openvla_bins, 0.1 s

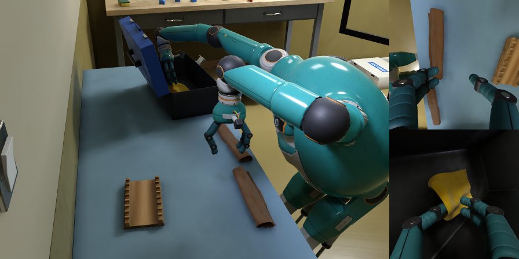R -95 -211 1811, 25 95 -17, -7 -16 -98, 23, tips 0 -20 146, 12 19 147, -12 19 147. L 93 51 1130, 1 86 51, -98 11 -17, 57, tips 0 38 146, 12 -37 147, -12 -36 147. Base. Camera 788, 0 -86 -51

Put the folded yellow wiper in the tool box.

127 125 129 133 126 130 46 128 128 128 128 128 128 128 128 128 128 128 128 128 128 128 116 128 128 128 128 128 128 128 128 128 128 128 128
